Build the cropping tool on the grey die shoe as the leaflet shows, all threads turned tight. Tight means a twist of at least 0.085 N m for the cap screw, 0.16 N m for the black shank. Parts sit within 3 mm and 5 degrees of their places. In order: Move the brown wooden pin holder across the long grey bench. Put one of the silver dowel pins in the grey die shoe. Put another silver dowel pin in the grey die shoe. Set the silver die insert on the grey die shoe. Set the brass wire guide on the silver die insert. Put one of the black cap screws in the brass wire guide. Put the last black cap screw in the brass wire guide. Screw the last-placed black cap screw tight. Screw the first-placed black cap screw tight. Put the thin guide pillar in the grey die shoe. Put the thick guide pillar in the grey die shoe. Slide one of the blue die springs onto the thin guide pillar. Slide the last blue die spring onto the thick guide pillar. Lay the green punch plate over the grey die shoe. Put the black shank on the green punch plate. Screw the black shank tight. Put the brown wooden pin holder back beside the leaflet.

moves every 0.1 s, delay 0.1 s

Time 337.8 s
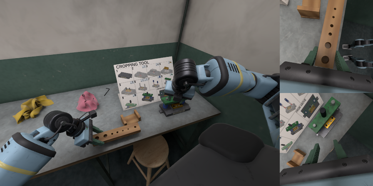C539 R547593348516591537593499463042e613554315 L452625319546587517533501406050e401591239 E468539

L464464485500489499500
L458466482500487499500
L457468481500486499500
L456469482500486500500
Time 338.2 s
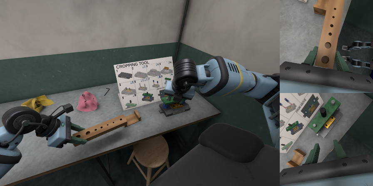C539 R547593348516591537593499463042e613554315 L434608311542587526551501414050e387584228 E468539

L456468482500487500500
L456468482500487499500
L456469481500486499500
L456469481500486500500
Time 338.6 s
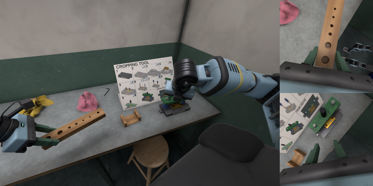C539 R547593348516591537593499463042e613554315 L417596304537587534566501425050e380579219 E468539

L456469481500487500500
L458470482500487499500
L461472484500488499500
L469478487500491500500
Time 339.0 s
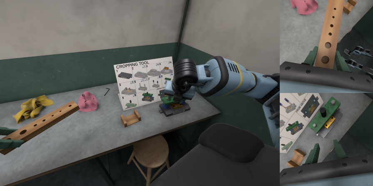C539 R547593348516591537593499463042e613554315 L398582297530586540580500440050e373572208 E468539

L479485492500494500500
L489493496500496500500
L497497499
L501500500501500500500
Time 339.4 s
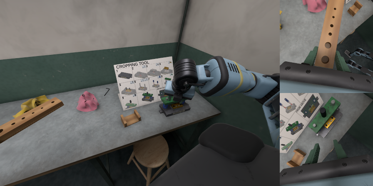C539 R547593348516591537593499463042e613554315 L390577293526587542584500446050e371568204 E468539

hold
L500500500
B500501496
B501503489
